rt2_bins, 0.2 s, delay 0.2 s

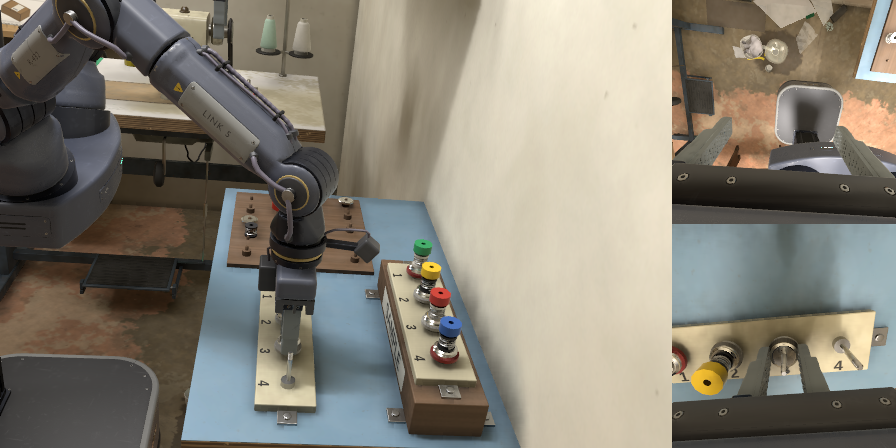R 493 -513 888, 0 0 -100, -2 -100 0, 29. L 356 206 1124, 0 0 -100, 0 -100 0, 110. Base. Camera 430 -1270 1451, 13 88 -46, 99 -9 11

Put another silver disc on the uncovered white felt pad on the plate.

0 128 128 128 128 128 128 207 128 128 128 128 128 128 0 128 128 128
